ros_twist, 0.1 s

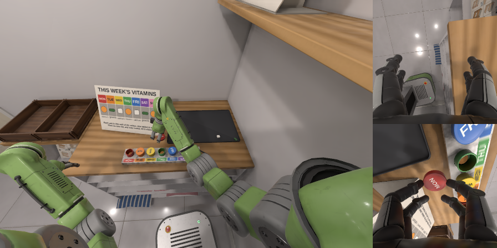R 561 68 96, 11 25 -96, -91 41 0, 43, tips 18 -29 147, 18 30 147, -18 21 145, -18 -21 145. L 384 503 107, 8 27 -96, 96 -29 0, 126, tips 18 74 147, 18 -74 147, -18 -74 147, -18 74 147. Base. Camera 110 -13 697, 64 -12 -76, -19 -98 0

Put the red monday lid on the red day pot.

right_twist: {linear: {x: -0.052, y: 0.220, z: 0.003}, angular: {x: 0.00, y: 0.00, z: 0.00}}
right_gripper: {position: 0.028}
right_thumb: {thumb_x: 0.000, thumb_y: 0.011, thumb_z: -0.006}
right_index: {index_x: 0.000, index_y: -0.020, index_z: -0.005}
right_middle: {middle_x: 0.000, middle_y: -0.021, middle_z: -0.006}
right_ring: {ring_x: 0.000, ring_y: 0.021, ring_z: -0.006}
left_twist: {linear: {x: 0.000, y: 0.000, z: 0.000}, angular: {x: 0.00, y: 0.00, z: 0.00}}
left_gripper: {position: 0.126}
left_thumb: {thumb_x: 0.000, thumb_y: 0.000, thumb_z: 0.000}
left_index: {index_x: 0.000, index_y: 0.000, index_z: 0.000}
left_middle: {middle_x: 0.000, middle_y: 0.000, middle_z: 0.000}
left_ring: {ring_x: 0.000, ring_y: 0.000, ring_z: 0.000}
cmd_vel: {linear: {x: 0.000, y: 0.000}, angular: {z: 0.00}}
